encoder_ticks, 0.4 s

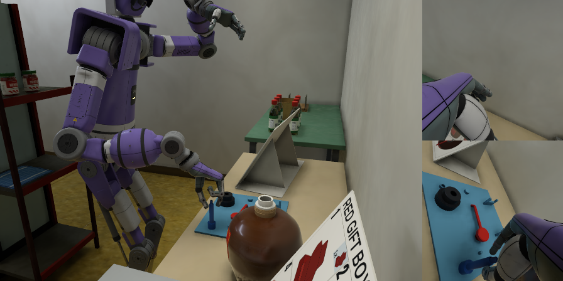R joints -4 25 4 115 22 -56 -20, 368 -299 93, 10 -25 -96, 93 38 -1, 11, tips 15 29 124, 15 67 125, 7 43 74, -10 40 66. L joints 97 42 -39 134 71 -93 118, 397 30 607, 15 -77 -63, -96 -27 11, 96, tips 15 12 123, 21 -106 124, 4 -106 125, -13 -107 122. Torso joints 508. Base. Camera 457 -1159 572, -10 95 -30, 100 10 -1
2006,2331,2092,3351,2293,1408,1822,11,15,29,124,15,67,125,7,43,74,-10,40,66,3146,2522,1600,3568,2860,985,3386,96,15,12,123,21,-106,124,4,-106,125,-13,-107,122,508,0,0,2048

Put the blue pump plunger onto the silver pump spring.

2005,2329,2090,3343,2292,1417,1820,2,15,31,124,15,63,125,6,43,74,-11,40,66,3146,2522,1600,3568,2860,985,3385,96,15,12,123,21,-106,124,4,-106,125,-13,-107,122,508,0,0,2048
